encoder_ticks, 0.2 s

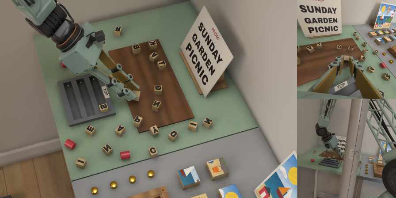R joints -49 40 118 -73 46 141, 656 374 53, 56 -40 -72, -50 -86 8, 23. Torso joints 16. Camera 397 -495 1274, 20 55 -81, 94 -33 1
1486,2499,3391,1221,2572,3656,23,16

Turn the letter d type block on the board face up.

1511,2505,3311,1417,2597,3482,12,16
